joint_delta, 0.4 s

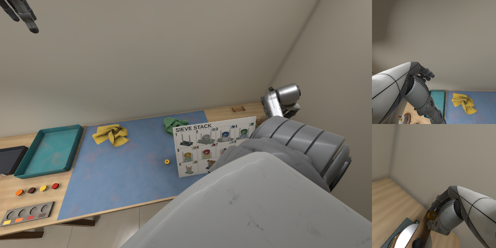R joints -20 31 49 100 2 -95 68, 121 -817 184, 1 0 -100, -43 -90 -1, 20, tips 16 33 134, 25 69 136, 6 70 135, -11 65 131. L joints 106 29 -61 83 71 -97 73, 692 -62 670, 0 0 -100, -100 0 0, 104, tips 9 10 133, 25 -112 135, 6 -113 135, -11 -113 131. Torso joints 891. Base. Head -43 52. Camera 110 -56 783, 45 -43 -79, -69 -73 0

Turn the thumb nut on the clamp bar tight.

R583516508422403381635503t500499499i500502500m500502500r500502500 L500502501504501499502500 B500500500
